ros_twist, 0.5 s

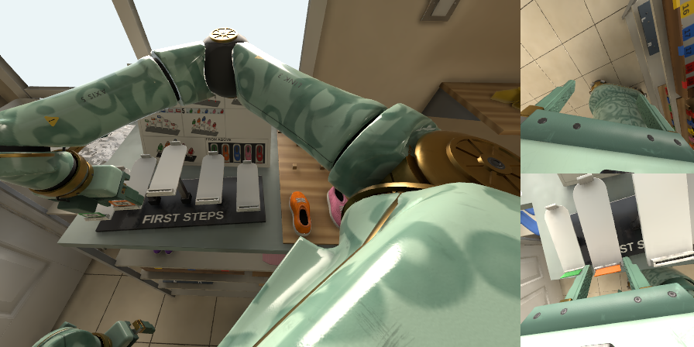R 514 -42 953, 21 -21 -95, -73 -68 -1, 56. L 377 167 660, 0 0 -100, 0 -100 0, 110. Base. Head -50 49. Camera 146 -59 1299, 42 -50 -76, -76 -65 0

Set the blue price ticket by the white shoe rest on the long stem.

right_twist: {linear: {x: -0.015, y: -0.036, z: 0.117}, angular: {x: 0.00, y: 0.00, z: 0.00}}
right_gripper: {position: 0.062}
left_twist: {linear: {x: 0.000, y: 0.000, z: 0.000}, angular: {x: 0.00, y: 0.00, z: 0.00}}
left_gripper: {position: 0.110}
cmd_vel: {linear: {x: 0.000, y: 0.000}, angular: {z: 0.000}}
head: {pan: 0.00, tilt: 0.00}
